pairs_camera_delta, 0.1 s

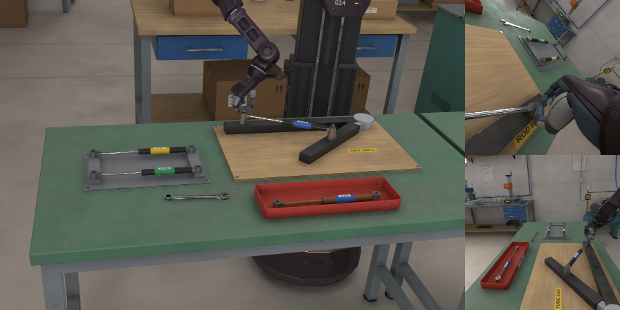R 34 -138 1863, -5 87 48, -81 24 -53, 3, tips 15 27 90, 15 49 91, 5 38 53, -9 36 47, -18 35 42. Base. Camera 843, 6 -87 -48

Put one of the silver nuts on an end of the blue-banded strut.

position x=+2 y=+1 z=+2 rotation rx=-1.3 ry=+25.3 rz=+14.1 grip=-3 thumb thumb_x=+1 thumb_y=+8 thumb_z=-3 index index_x=+2 index_y=-8 index_z=-4 middle middle_x=+0 middle_y=+0 middle_z=+0 ring ring_x=+0 ring_y=+0 ring_z=+0 little little_x=+0 little_y=+0 little_z=+0 | base forward=+0 left=+0 turn_left=+0.0
